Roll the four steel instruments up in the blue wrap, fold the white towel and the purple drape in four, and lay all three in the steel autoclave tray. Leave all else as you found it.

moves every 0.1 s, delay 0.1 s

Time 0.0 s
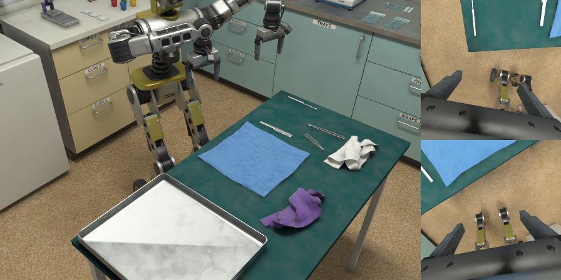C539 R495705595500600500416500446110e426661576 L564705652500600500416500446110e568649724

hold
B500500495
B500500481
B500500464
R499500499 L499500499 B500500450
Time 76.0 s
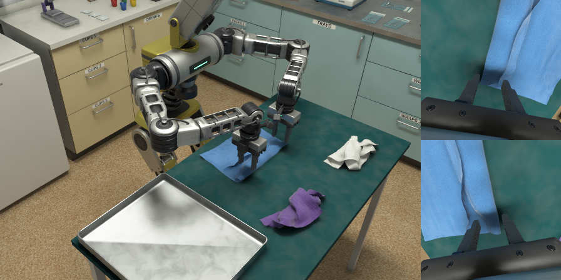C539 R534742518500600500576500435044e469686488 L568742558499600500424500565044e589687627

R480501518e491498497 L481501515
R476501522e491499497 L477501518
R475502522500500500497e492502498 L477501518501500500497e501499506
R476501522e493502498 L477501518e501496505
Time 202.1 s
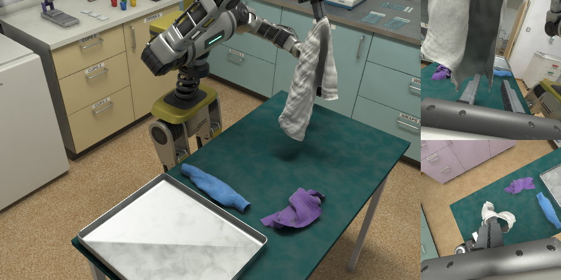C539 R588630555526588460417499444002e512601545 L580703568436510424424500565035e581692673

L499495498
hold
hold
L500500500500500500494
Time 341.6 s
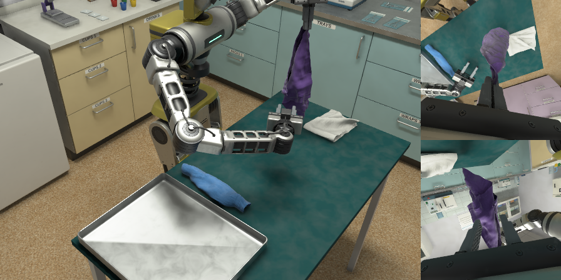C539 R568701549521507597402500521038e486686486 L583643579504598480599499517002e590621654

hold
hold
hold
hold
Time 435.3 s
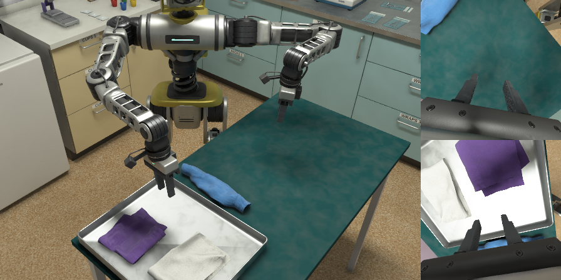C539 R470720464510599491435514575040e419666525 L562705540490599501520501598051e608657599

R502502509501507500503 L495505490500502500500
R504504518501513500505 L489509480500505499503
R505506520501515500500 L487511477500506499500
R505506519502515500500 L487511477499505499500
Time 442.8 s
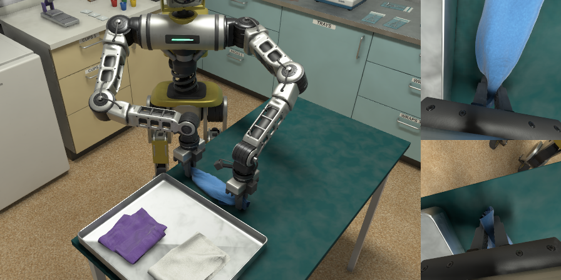C539 R485752518500600500566500575013e415691534 L527752480499600500566501575013e566664531

hold
hold
hold
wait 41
R500500500500500500496 L500500500500500500495
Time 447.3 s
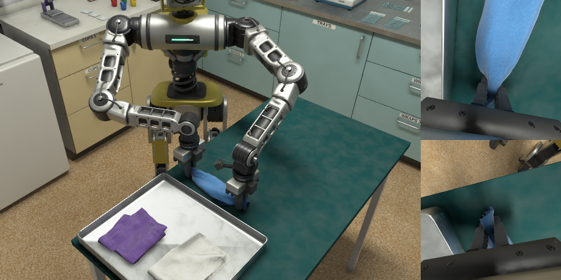C539 R485752518500600500566500575013e415691534 L527752480499600500566501575013e566664531

hold
R500500500500500500497 L500500500500500500497
hold
hold
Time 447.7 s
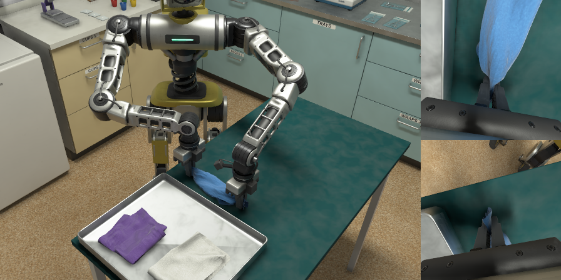C539 R485752518500600500566500575005e415691534 L527752480499600500566501575006e566664531

hold
R500500500500500500497 L500500500500500500497
hold
L500500499500500500504
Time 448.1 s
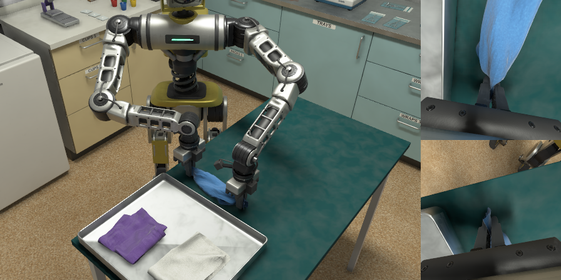C539 R485752518500600500566500575005e415691534 L527752480499600500566501575006e566664531

R499501500500500500504
hold
R500500500
hold
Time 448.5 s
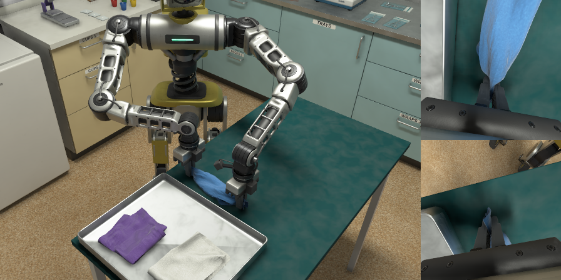C539 R485752518500600500566500575005e414691534 L527752480499600500566501575006e565664531

hold
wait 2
R500497500 L501497500
R499494500500499500500 L501494500500500499500
R499493500 L500492499
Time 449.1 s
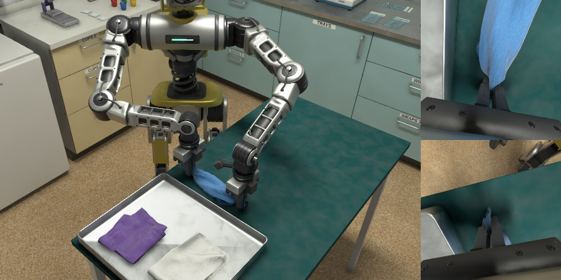C539 R485751518500600500566500575005e415691534 L527751480500600500566500575006e566663531

R500492499 L499492499
R500491499 L500491499
R500490499 L500490498
R499489498 L500489498
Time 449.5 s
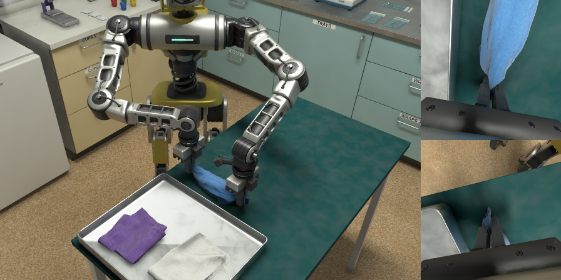C539 R484747517500600500565500576005e414689533 L527747479500600500566500575006e566661531

R499488498 L499488498
R500488499 L499489499
R500489499 L500489499
R499489498 L500489498
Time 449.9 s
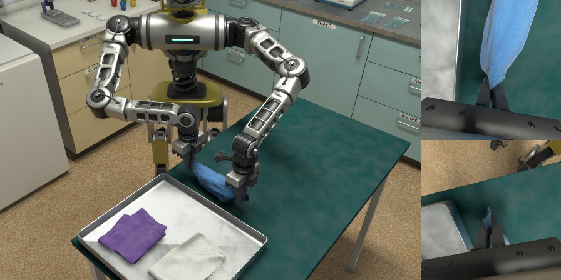C539 R484742517500600500565500576005e414687532 L527742479500600500566500575006e567659532

R498489497 L498489497
R498490496 L497490496
R498490495 L497490495
R497490494 L497490494
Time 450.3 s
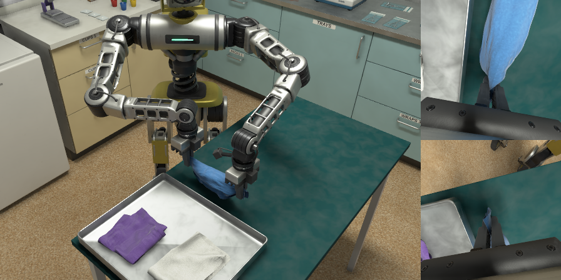C539 R483738515500600500565500576005e413685531 L526738477500600500566500575006e567657531

R496490493 L496490494e494493496
R495491493 L496490494
R496492494 L496491494
R498494497 L497495496
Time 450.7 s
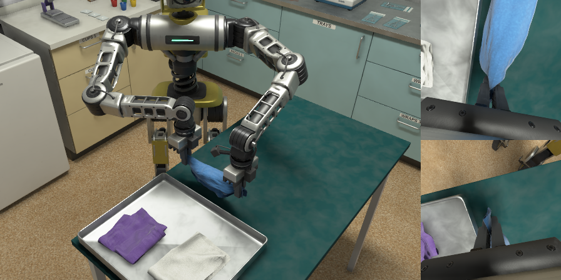C539 R482734512500600500565500576005e412683530 L524734475500600500566500575006e564655530

R499498499 L499498499
hold
hold
hold
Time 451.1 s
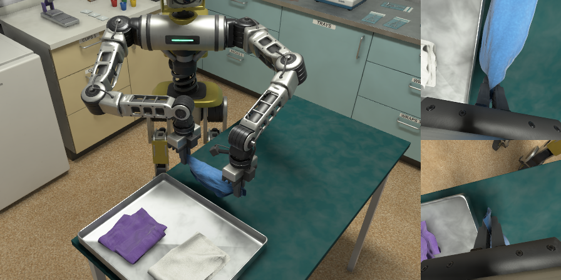C539 R481733512500600500565500576005e412682530 L524733474500600500566500575006e563655530

hold
hold
R497499495 L497500495499499500500
R493499490500499500500 L493500490
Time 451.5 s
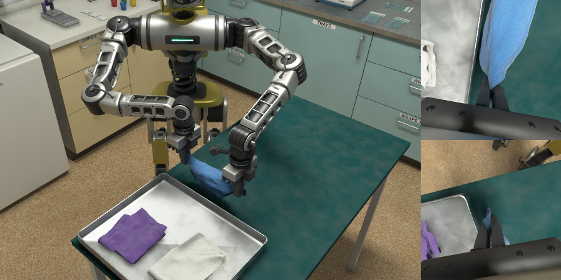C539 R481733511500600500565500576005e411682530 L524733473500600499565500576006e563655529

R491499487 L491499488498499501500
R491499487 L492499488
R492498488 L493499488498499501500
R492499488500499500500 L492499489497499500500
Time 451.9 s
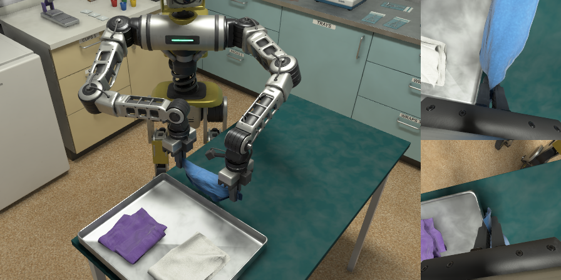C539 R477732505500600500565500576005e409680530 L520733468499600497564503577006e558656528

R491499488 L491499489497500500500
R491500488 L492500488498499501500
R492501489 L492501489498499501500
R492501489 L492501489497500500500
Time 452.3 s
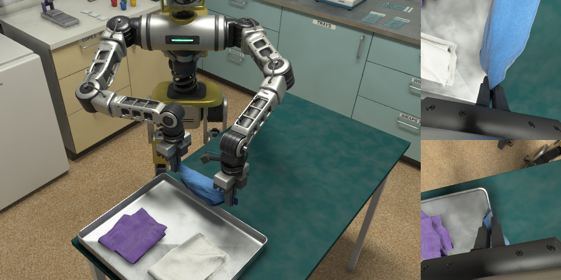C539 R473733500500600500564500577005e407679530 L516733463499600493563506577006e553658526

R492502489 L492502489497500500500
R492503489 L492503490497500500500
R493504490 L493504490497500501500
R494505491 L494505491497500501500
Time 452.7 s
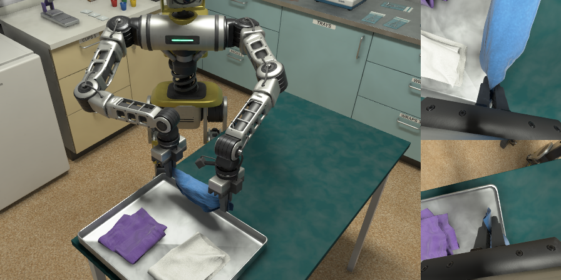C539 R469734495500600500564500577005e406679530 L513734458498599489563510577006e548660525

R495507494 L496507494
R496509496500499501500 L497509496499499500500
R498510497 L499510497499499500500
R500511499 L500511498
